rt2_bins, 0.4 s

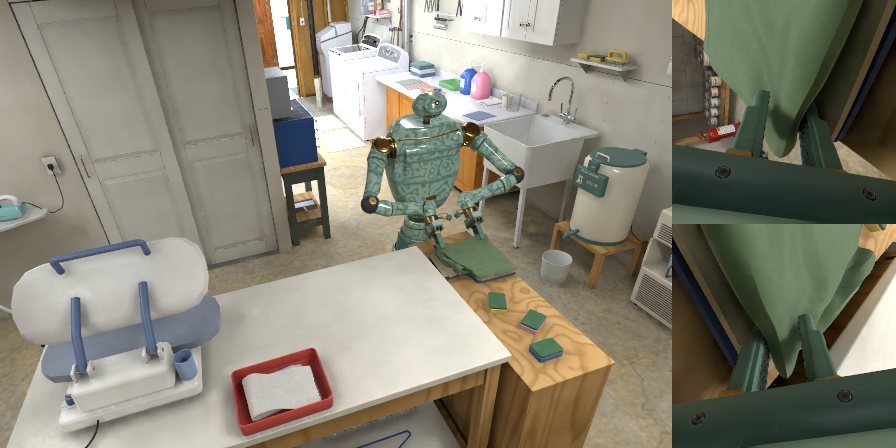R 476 -99 -7, 79 -1 -62, 62 -1 79, 26. L 472 109 -7, 79 0 -61, -61 0 -79, 26. Base. Camera 2010 -907 1162, -84 17 -51, 25 97 -8

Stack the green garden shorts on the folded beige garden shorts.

0 126 127 130 128 128 128 195 126 128 130 126 129 128 194 128 128 128
